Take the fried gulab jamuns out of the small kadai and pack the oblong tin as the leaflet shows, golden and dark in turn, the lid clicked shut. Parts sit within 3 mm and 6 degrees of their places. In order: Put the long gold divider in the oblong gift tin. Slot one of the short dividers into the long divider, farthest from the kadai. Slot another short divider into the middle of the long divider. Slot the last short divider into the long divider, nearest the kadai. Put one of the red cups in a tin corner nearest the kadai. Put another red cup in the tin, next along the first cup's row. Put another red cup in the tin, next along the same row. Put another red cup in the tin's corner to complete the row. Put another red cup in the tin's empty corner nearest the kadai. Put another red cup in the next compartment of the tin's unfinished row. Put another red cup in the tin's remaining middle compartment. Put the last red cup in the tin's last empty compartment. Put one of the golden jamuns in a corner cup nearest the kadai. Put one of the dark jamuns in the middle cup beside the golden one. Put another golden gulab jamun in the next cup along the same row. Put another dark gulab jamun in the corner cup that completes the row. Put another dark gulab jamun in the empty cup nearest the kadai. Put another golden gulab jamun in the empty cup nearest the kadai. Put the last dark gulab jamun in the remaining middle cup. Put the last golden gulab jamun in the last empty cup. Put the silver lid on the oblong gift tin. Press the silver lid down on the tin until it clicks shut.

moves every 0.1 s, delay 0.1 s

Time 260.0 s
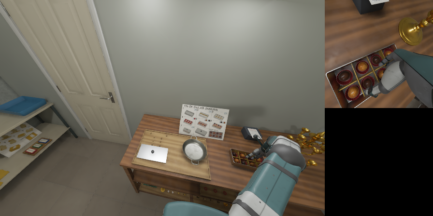C539 R673703351446584495583554515050t515503625i515591625m506543574e618600298

R499485492497481501500
R499491489496474503500
R498495487496469503500
R498498486496467503500
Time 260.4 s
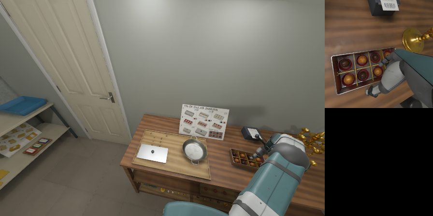C539 R673697347449582476574557537050t515503625i515591625m506543574e617597297

R498499485497466504500
R498503485497466504500
R498506486498468504500
R497509487498471505500
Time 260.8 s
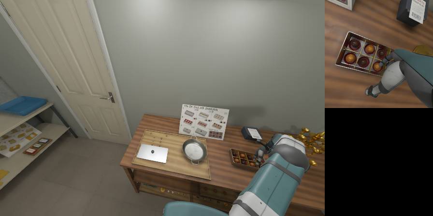C539 R672698340464579450545562564050t515503625i515591625m506543574e618598297

R497510488498474504500
R498510490499479503500
R499507493500485502500
R499504496500492502500
